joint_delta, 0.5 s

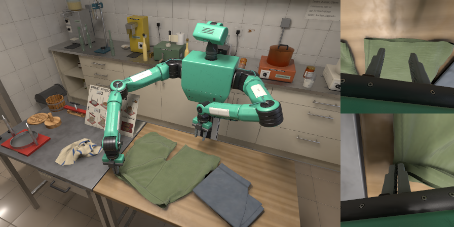R joints 82 36 -104 65 -89 68 -169, 729 -317 25, 4 1 -100, -32 95 0, 3. L joints 98 21 -116 136 -107 70 -76, 344 52 109, 9 -2 -100, 24 97 0, 44. Torso joints 649. Camera 1311 291 985, -74 -34 -58, -41 91 0

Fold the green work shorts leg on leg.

R499512502504502500475501 L481338543420487500434503
